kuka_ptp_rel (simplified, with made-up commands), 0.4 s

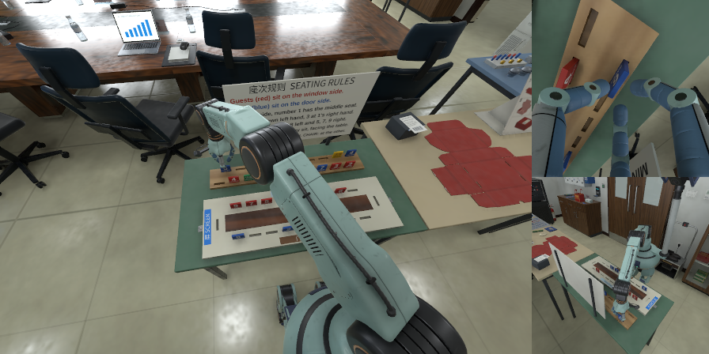R joints -30 62 46 -4 66 27, 568 349 60, -2 0 -100, 100 8 -2, 27, tips 0 -22 147, 18 11 147, -19 11 147. Torso joints 278. Base. Camera 43 205 719, 55 -4 -83, -7 -100 0

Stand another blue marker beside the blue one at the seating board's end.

PTP_REL {A1 0.18, A2 2.10, A3 -0.75, A4 -0.02, A5 -1.36, A6 -0.09}
GRIP(17.0)
SET_thumb({thumb_x 0.0, thumb_y 4.9, thumb_z 0.0})
SET_index({index_x -3.8, index_y -2.2, index_z 0.0})
SET_middle({middle_x 4.2, middle_y -3.0, middle_z 0.0})
